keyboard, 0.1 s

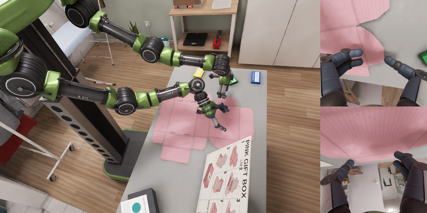R 171 834 523, 65 75 -12, 26 -6 96, 92, tips 0 -55 146, 12 54 147, -12 54 147. L 207 841 694, 0 97 -22, 49 19 85, 44, tips 0 31 129, 12 -30 130, -12 -30 130. Base. Camera 1769, -15 78 61, 98 19 0

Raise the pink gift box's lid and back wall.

R> f7 w1 L> f5
